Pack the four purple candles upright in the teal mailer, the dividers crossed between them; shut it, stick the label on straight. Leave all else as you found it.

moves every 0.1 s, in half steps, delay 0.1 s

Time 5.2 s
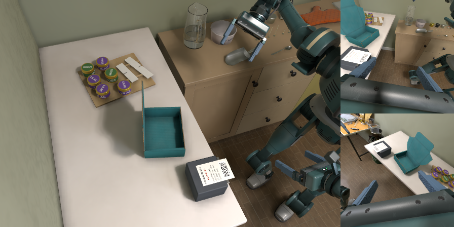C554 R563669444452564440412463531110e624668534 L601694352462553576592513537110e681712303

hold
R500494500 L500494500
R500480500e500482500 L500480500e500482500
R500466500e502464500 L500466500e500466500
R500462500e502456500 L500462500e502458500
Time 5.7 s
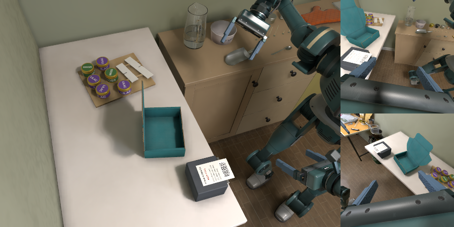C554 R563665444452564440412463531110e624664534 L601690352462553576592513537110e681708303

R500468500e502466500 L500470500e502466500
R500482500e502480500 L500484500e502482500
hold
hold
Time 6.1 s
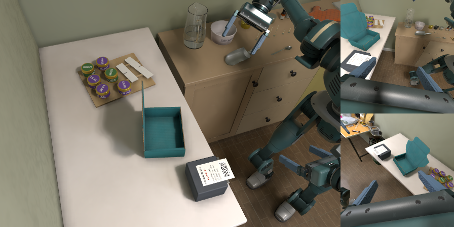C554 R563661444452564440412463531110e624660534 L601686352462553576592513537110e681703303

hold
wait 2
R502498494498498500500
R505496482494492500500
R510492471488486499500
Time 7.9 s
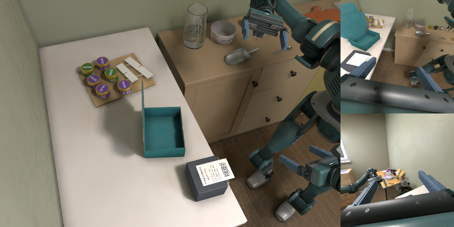C554 R570629412483487402403487519110e609663529 L601686352462553576592513537110e681703303

R413474505460534471500
R403500508471538465500e465506483
R397534510481544460500e463508481
R399568512498546456500e465508481
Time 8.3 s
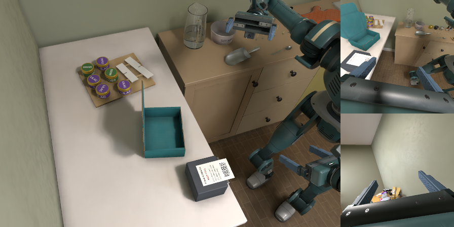C554 R552626413455470416411516542110e602664526 L602686352462553576592513537110e681703303

R409596513510544455500e471504482
R425620514522540452500e471502482
R445638515532536450500
R466646517540530451500
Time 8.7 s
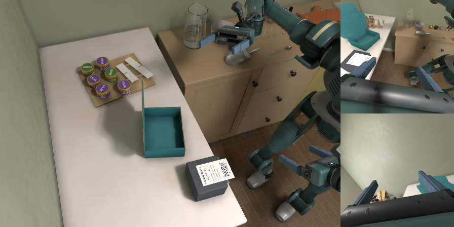C554 R534648416425497434438536569110e596665522 L601686352462553576592513537110e681703303

R488648519546524452500
R508640523548516454500
R524628526548510456500
R536614527547504460500
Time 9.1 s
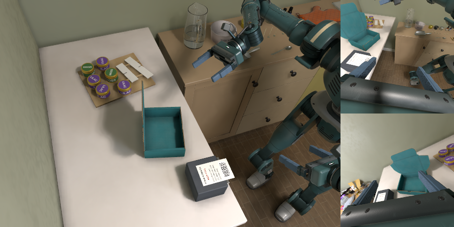C554 R533678421423543453461527588110e592666518 L601686352462553576592513537110e681703303

R542598528545500464500
R542580528539498469500
R540564525532496473500e489494489 Le500500500
R534548521526496478500
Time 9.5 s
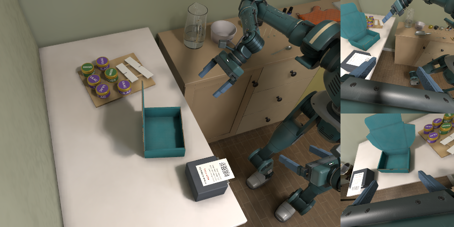C554 R541698426438572471465508593110e589666516 L601686352462553576592513537110e681703303

R527532518521496484500
R517522511513498489500
R506508504504500494500
R502502502502500498500
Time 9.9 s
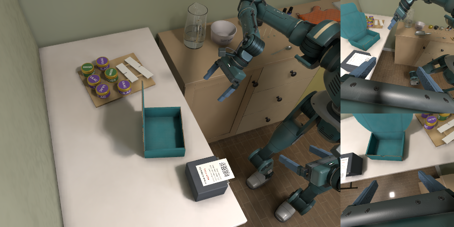C554 R546704429446582479464500593110e587665515 L601686352462553576592513537110e681703303

R500500500
hold
hold
L502500500498502502500
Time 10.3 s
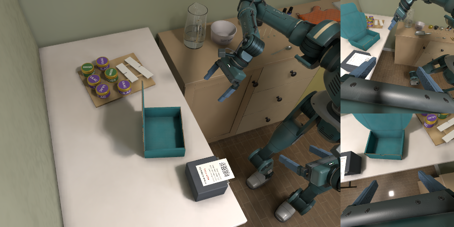C554 R546704429447582479464500593110e587665515 L601686352462553576592513537110e681703303

L508502499494504503500e509490491
L518506497487510509500e520478480
L529510494481518514500e533464469
L541516491474524518500e545450462
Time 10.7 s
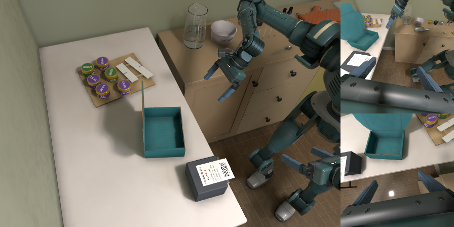C554 R546704429447582479464500593110e587666515 L605687352464557574593521529110e685699299

L551522486470526518500e555442460
L562526481472530518500e569438462
L568530478474530518500e579434466
L572530474479528516500e582434475
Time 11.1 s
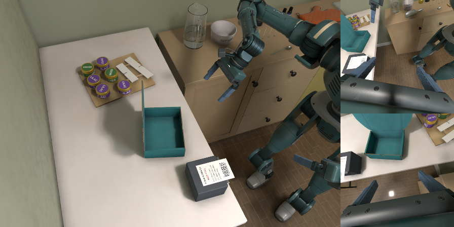C554 R546704429447582479464500593110e587665515 L617693348471567568593537503110e699686291

L572526474483526515500e586440483
L570522478489522513500e581448493
L562518483493518511500e572460500
L549514488497514510500e560466503
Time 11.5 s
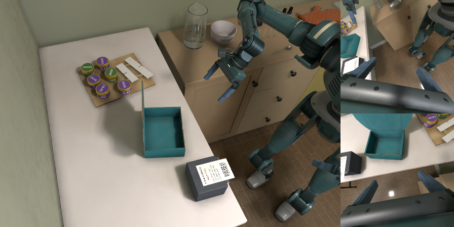C554 R546704429447582479464500593110e587665515 L632698344474571566587546485110e717675289

L537508491500510506500e546478504
L521504494500504504500e524488504
L508502499
hold
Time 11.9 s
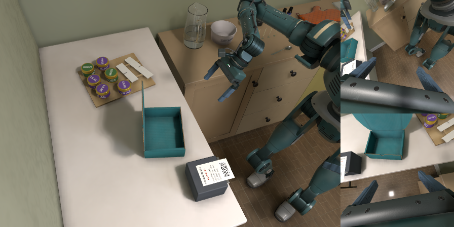C554 R546704429447582479464500593110e587665515 L637699342474570566585549481110e724672290

hold
hold
B502499499
B509496494
B519492487
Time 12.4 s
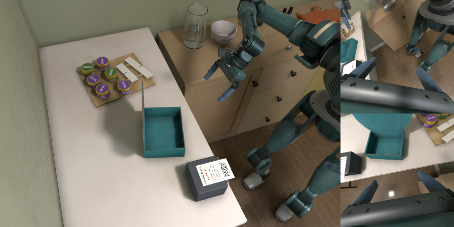C554 R545704430446582480464500593110e586665515 L636699343475570567585549480110e721672289

B529487479
B539482473
B547477467
L498500500 B553474463
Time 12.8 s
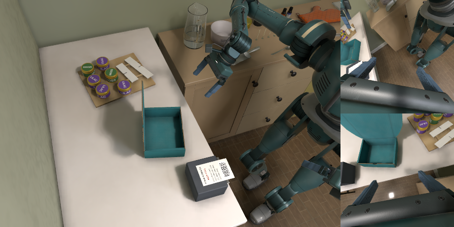C554 R530704437445582484471500596110e577665519 L613699343480570568583549474110e695672284

B558472459
B560471458
B561471457
B559472458
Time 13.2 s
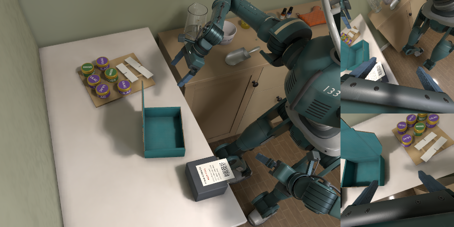C554 R505704452444582491483500599110e563665527 L576699348489570570579549464110e650672279

B556473460
B551475463
B545478468
B537483474
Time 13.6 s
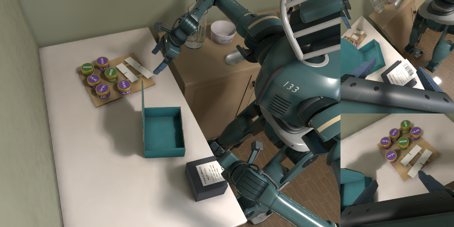C554 R485704468443582497494500600110e551665536 L545699357497570571575549455110e611672280

B528488481
B518492488
B507497495
hold
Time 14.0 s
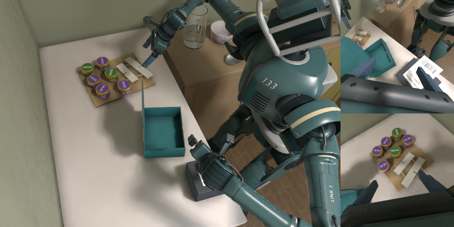C554 R478704474443582499499500600110e547665540 L533699361499570571573549452110e596672281

hold
hold
hold
hold
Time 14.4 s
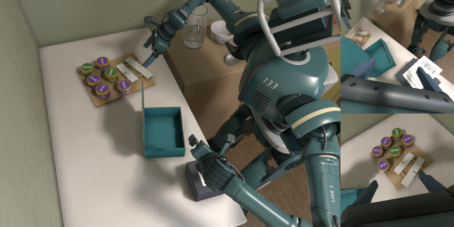C554 R479704474443582499498500600110e547665539 L534699361499570571573549453110e597672281

hold
R485512489500500500460
R468528475500500500460
R449544460500500500460
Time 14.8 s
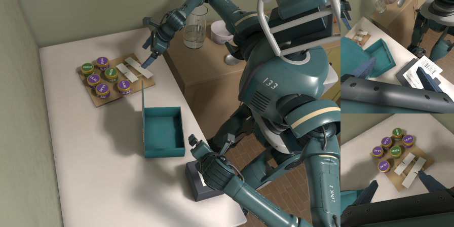C554 R475707471443582499498500600101e543666537 L534699361499570571573549453110e596672281

R436556451500500500467
R430562444
R430560444
R443548455
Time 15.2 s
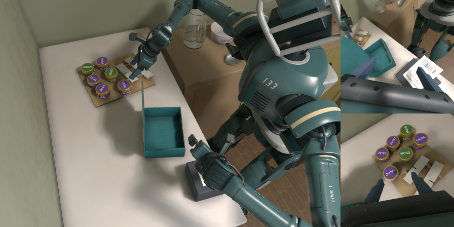C554 R461719460443582499498499600068e527669527 L534699361499570571573549453110e596672281

R458534468
R479518484
hold
R500500500
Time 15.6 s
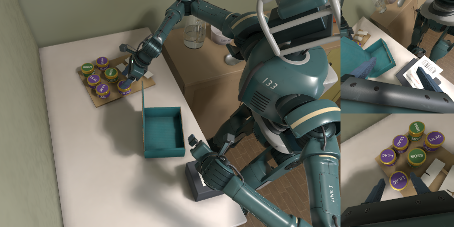C554 R456724456443582499498500600068e522671522 L534699361499570571573549453110e596672281

hold
hold
R500516502
R500532502
R498546500
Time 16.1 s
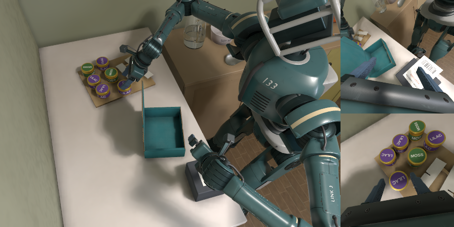C554 R456727456443582499498499600068e522672522 L534699361499570571573549453110e596672281

R496546498e495508494
R496540500
R494528500
R498516500
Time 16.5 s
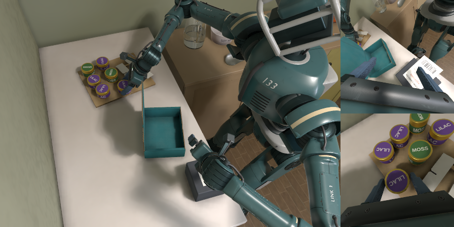C554 R455735456443582499498500600068e521674521 L534699361499570571573549453110e596672281

hold
hold
R500500500498500500478
hold
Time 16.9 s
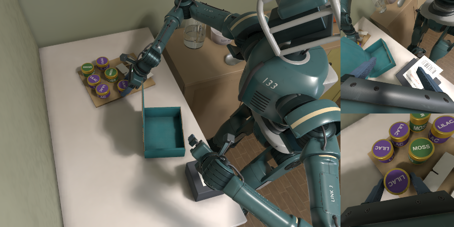C554 R455736456443582499498500600062e521674521 L534699361499570571573549453110e596672281

hold
hold
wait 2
R500482500
R502460500
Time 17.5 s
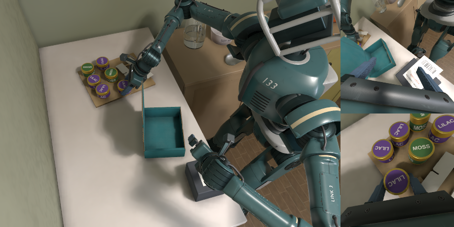C554 R455736456443582499498500600058e522674521 L534699361499570571573549453110e596672281

R508434497
R517420491500502502500
R535416487500504506500
R554418482499506508500
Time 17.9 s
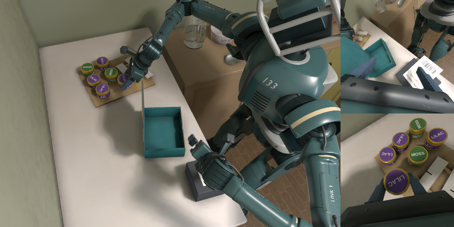C554 R458722455442581499499501600058e523670523 L534699361499570571573549453110e596672281

R564418479499506508500
R566416479497504510500
R568418478497504510500
R570422474497504510500e489468489
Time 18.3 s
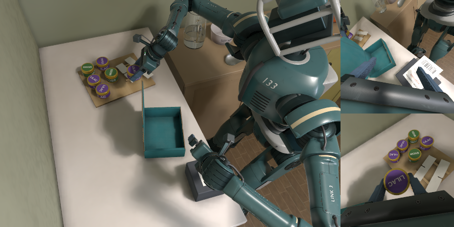C554 R471704451436577500502503600058e523665523 L534699361499570571573549453110e596672281

R574432460497502508500
R573448448
R568476429500496500500
R563504415500494498500e437476407
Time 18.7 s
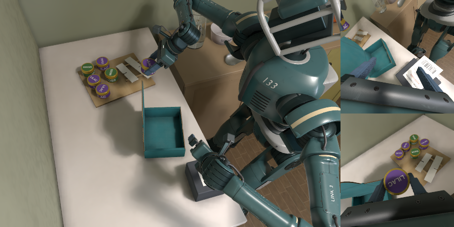C554 R486691441432574499503504600058e515659514 L534699361499570571573549453110e596672281

R554530408502494494500e440470395
R546546409503494492500e451470394
R537554411503494492500e461476390
R533560412501494492500e467502395
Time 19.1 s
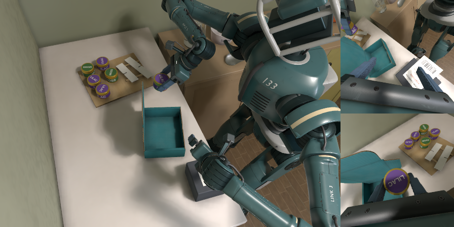C554 R497698422435576497499503600058e505653491 L534699361499570571573549453110e596672281

R529564414501494492500e475522396
R529566414503494492500
R529566416503494492500
R527564418503496492500
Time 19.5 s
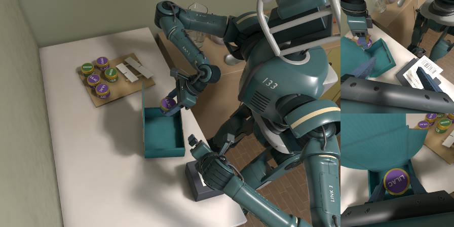C554 R503711404440580496495501600058e500659468 L534699361499570571573549452110e596672281

R522552434500496494500
R516536453
R508518477500498498500
R503506492
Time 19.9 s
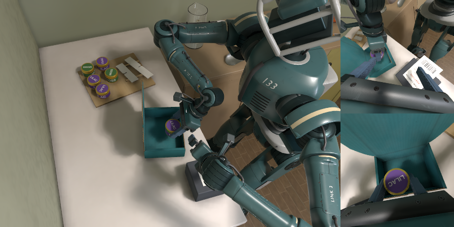C554 R508721391443582496493500600058e501664457 L534699361499570571573549453110e596672281

hold
hold
hold
R496518498
R492538495500502500500
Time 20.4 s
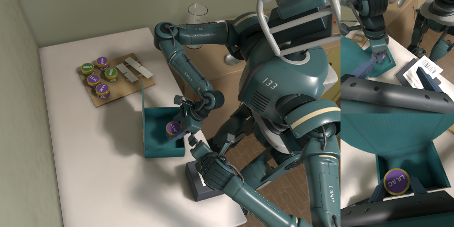C554 R507723391443582496493500600058e501665456 L534699361499570571573549453110e596672281

R495552494
R500556496
R502550498
R502536498
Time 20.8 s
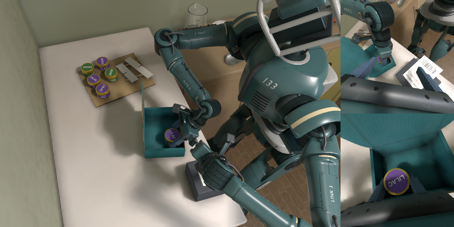C554 R507734390443582497494500600058e501671455 L534699361499570571573549453110e596672281

R502522498
R502512498
hold
R500502500500500500510
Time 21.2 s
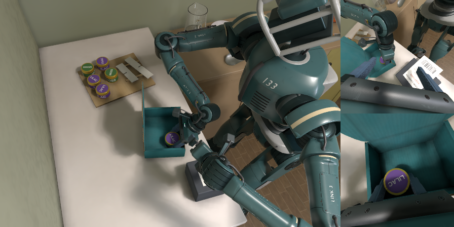C554 R507737390443582496494500600058e501673454 L534699361499570571573549453110e596672281

R500502500500500500506
hold
hold
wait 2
R502484500
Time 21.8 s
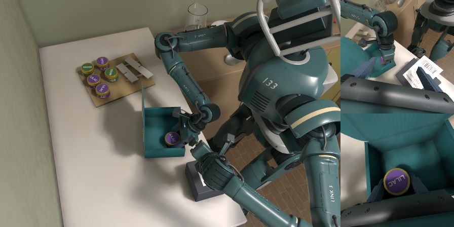C554 R507737390443582496494500600064e501673454 L534699361499570571573549453110e596672281

R502466500
R504446502
R501436508
R492436521500500498500
